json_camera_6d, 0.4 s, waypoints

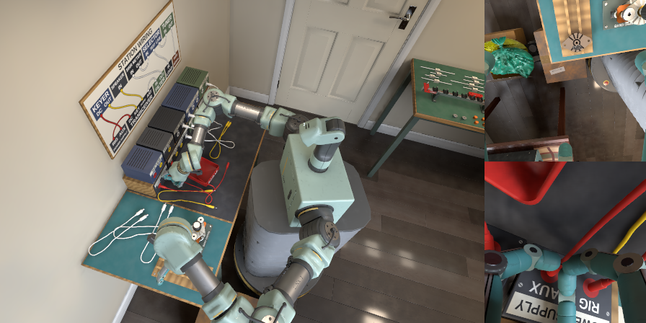R -327 79 1329, -53 35 78, -34 75 -57, 3, tips 0 -14 134, 5 3 133, -6 6 132. L -167 306 847, -5 56 83, -6 -83 55, 142, tips 0 82 147, 71 -41 147, -71 -41 147. Base. Camera 1190, 5 -56 -83
{"right": {"position": [-0.327, 0.079, 1.329], "rotation": [0.778, 0.565, 0.274, -0.345, 0.749, -0.566], "gripper": 0.003, "thumb": [0.000, -0.014, 0.134], "index": [0.005, 0.003, 0.133], "middle": [-0.006, 0.006, 0.132]}, "left": {"position": [-0.167, 0.306, 0.847], "rotation": [-0.997, 0.024, -0.076, -0.062, -0.830, 0.554], "gripper": 0.142, "thumb": [0.000, 0.082, 0.147], "index": [0.071, -0.041, 0.147], "middle": [-0.071, -0.041, 0.147]}, "base": [0.000, 0.000, 0.000]}

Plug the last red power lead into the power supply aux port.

{"right": {"position": [-0.313, 0.092, 1.330], "rotation": [0.809, 0.542, 0.229, -0.347, 0.754, -0.558], "gripper": 0.000, "thumb": [0.000, -0.005, 0.129], "index": [-0.003, -0.001, 0.127], "middle": [0.000, 0.000, 0.127]}, "left": {"position": [-0.166, 0.305, 0.847], "rotation": [-0.997, 0.023, -0.077, -0.062, -0.830, 0.554], "gripper": 0.142, "thumb": [0.000, 0.082, 0.147], "index": [0.071, -0.041, 0.147], "middle": [-0.071, -0.041, 0.147]}, "base": [0.000, 0.000, 0.000]}
